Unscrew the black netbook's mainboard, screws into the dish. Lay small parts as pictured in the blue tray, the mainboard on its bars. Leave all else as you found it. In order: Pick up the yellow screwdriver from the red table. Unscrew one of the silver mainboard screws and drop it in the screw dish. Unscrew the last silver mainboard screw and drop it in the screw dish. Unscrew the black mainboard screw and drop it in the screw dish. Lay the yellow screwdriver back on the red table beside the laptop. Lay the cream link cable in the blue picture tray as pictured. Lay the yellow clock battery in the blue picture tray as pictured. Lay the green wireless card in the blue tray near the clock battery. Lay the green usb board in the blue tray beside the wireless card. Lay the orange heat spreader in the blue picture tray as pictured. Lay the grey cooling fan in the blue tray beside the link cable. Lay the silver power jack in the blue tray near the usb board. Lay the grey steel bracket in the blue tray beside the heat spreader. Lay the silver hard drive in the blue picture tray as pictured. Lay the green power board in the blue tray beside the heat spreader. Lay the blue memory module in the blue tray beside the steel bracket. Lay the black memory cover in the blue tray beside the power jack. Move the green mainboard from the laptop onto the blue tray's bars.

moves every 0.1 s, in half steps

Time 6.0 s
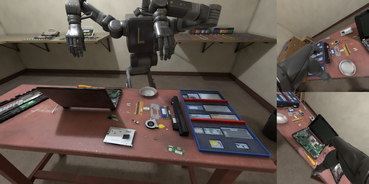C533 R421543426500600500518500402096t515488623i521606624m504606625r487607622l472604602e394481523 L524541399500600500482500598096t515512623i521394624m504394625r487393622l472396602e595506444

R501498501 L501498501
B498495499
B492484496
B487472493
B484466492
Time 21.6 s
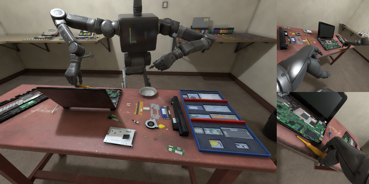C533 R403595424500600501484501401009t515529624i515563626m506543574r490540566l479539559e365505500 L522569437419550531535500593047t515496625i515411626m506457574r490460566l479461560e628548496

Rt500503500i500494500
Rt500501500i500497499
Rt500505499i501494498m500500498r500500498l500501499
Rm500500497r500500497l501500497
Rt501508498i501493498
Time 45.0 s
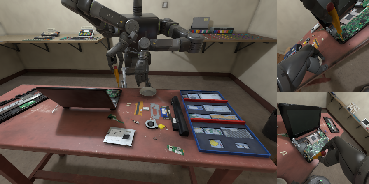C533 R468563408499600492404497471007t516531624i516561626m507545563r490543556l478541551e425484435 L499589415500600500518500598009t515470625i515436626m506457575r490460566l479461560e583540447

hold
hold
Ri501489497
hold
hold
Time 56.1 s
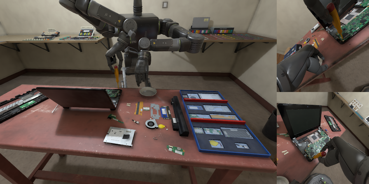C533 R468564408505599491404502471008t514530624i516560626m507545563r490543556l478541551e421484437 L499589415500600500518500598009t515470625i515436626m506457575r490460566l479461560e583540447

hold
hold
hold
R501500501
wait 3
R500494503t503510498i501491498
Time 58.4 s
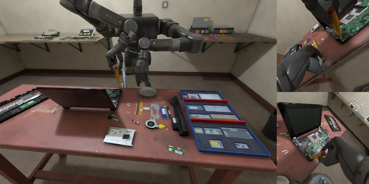C533 R469565409505599491404502471008t516530624i516561626m507545563r490543556l478541551e422485436 L499589415500600500518500598009t515470625i515436626m506457575r490460566l479461560e583540447

hold
hold
hold
hold
R501498501
R501500501
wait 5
R501490501
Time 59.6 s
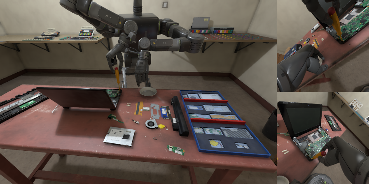C533 R469565409505599491404502471008t516530624i516561626m507545563r490543556l478541551e422485436 L499589415500600500518500598009t515470625i515436626m506457575r490460566l479461560e583540447

R501484501t500510497i501490497
hold
R500494503
R496498501
R493498501
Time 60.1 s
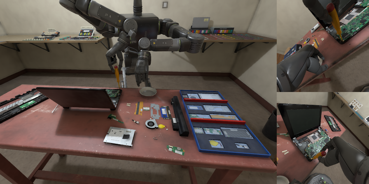C533 R468563408505599491404502472007t515530624i516561626m507545563r490543556l478541551e421484436 L499589415500600500518500598009t515470625i515436626m506457575r490460566l479461560e583540447

R494498503
hold
hold
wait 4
R500496500
R500498500
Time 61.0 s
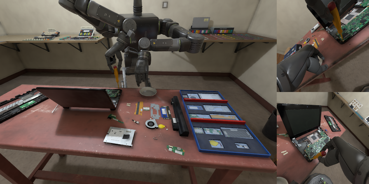C533 R467563408505599491404502471007t515530624i516561626m507545563r490543556l478541551e421484437 L499589415500600500518500598009t515470625i515436626m506457575r490460566l479461560e583540447

R500502500
R501506501
hold
hold
R500500503
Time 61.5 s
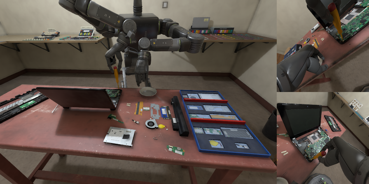C533 R467564408505599491404502471007t515530624i516561626m507545563r490543556l478541551e421485436 L499589415500600500518500598009t515470625i515436626m506457575r490460566l479461560e583540447

hold
hold
hold
hold
hold
hold
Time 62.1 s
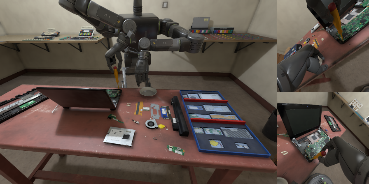C533 R467564408505599491404502471007t515530624i516561626m507545563r490543556l478541551e421485436 L499589415500600500518500598009t515470625i515436626m506457575r490460566l479461560e583540447

hold
hold
hold
hold
hold
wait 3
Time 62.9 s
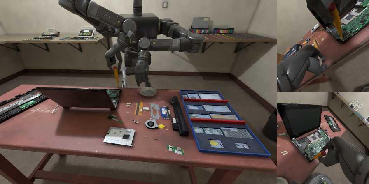C533 R467564408505599491404502471007t515530624i516561626m507545563r490543556l478541551e421485436 L499589415500600500518500598009t515470625i515436626m506457575r490460566l479461560e583540447

hold
hold
R501496501
R501494501
R501494501
hold
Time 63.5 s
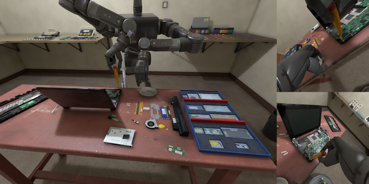C533 R467564408505599491404502471007t515530624i516561626m507545563r490543556l478541551e421485437 L499589415500600500518500598009t515470625i515436626m506457575r490460566l479461560e583540447

R499500501
R499504501
hold
hold
hold
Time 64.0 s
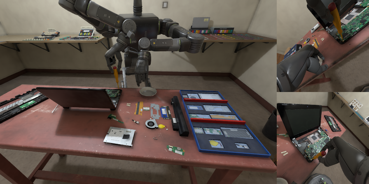C533 R467564408505599491404502471007t515530624i516561626m507545563r490543556l478541551e420485436 L499589415500600500518500598009t515470625i515436626m506457575r490460566l479461560e583540447

hold
hold
hold
hold
hold
hold
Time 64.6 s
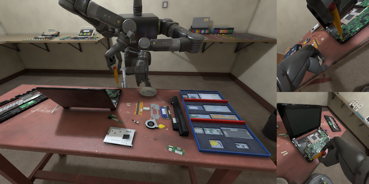C533 R467564408505599491404502471007t515530624i516561626m507545563r490543556l478541551e420485436 L499589415500600500518500598009t515470625i515436626m506457575r490460566l479461560e583540447

hold
hold
hold
hold
hold
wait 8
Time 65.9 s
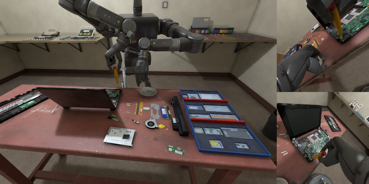C533 R467564408505599491404502471007t515530624i516561626m507545563r490543556l478541551e420485436 L499589415500600500518500598009t515470625i515436626m506457575r490460566l479461560e583540447

R501500499500456500500e477492513
R502500496500412500500
R500500494500388500500
R502500496500386500500e401518543
R504502496500384500500e391544547
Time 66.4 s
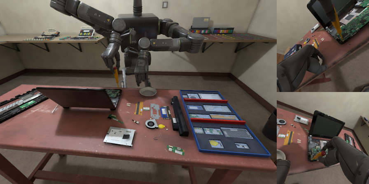C533 R468564407510599497452502412007t515530624i516561626m507545563r490543556l478541551e406486443 L499589415500600500518500598009t515470625i515436626m506457575r490460566l479461560e583540447

R506500497499384499500
R506500497499390499500
R507500499499396499500
R508502500499404499500
R507500502499412499500
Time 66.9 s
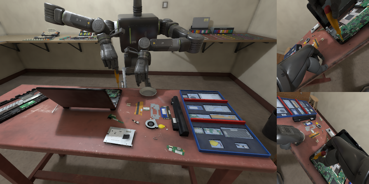C533 R469564406509599506539502408007t515530624i516561626m507545563r490543556l478541551e384499455 L499589415500600500518500598009t515470625i515436626m506457575r490460566l479461560e583540447

R507500502499418499500
R507500502499420499500
R507500502500422500500e492546488
R506500503500420500500e501564477 Le499502501
R505502506500412500500
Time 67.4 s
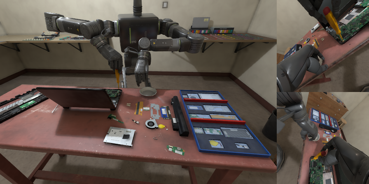C533 R470564406503599510589502455007t515530624i516561626m507545563r490543556l478541551e382508454 L499589415500600500518500598009t515470625i515436626m506457575r490460566l479461560e583540447

R504502507500402500500
R505500509501392499500
R507500510501386499500
R507500510501384499500t501509498i501489497
R504500510500384500500e581508438
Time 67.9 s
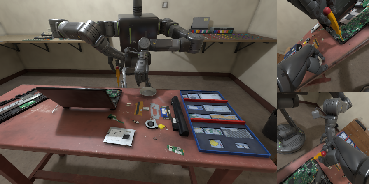C533 R471564408494599508589502546007t516530624i515561626m507545563r490543556l478541551e394515441 L499589415500600500518500598009t515470625i515436626m506457575r490460566l479461560e583540448

R500500511500384500500e584502443
R500500511500384500500e587500449
R498500510501384501500e583500457
R497500508501384501500e580482466
R496502507501384501500e573450478
